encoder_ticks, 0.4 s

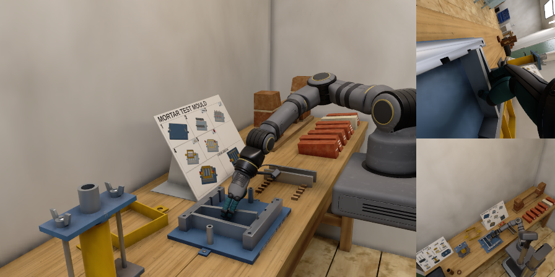R joints 38 82 71 117 -96 25 -23, 419 265 43, 33 11 -94, -13 99 7, 4, tips 14 33 101, 19 51 104, 5 50 102. Torso joints 579. Base. Camera 19 1013 508, 50 -82 -29, -86 -51 -4
2485,2985,2858,3375,953,2330,1790,4,14,33,101,19,51,104,5,50,102,579,0,0,2048

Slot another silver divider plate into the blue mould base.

2481,2987,2851,3371,951,2327,1790,3,14,33,101,18,51,104,5,50,102,576,0,0,2048
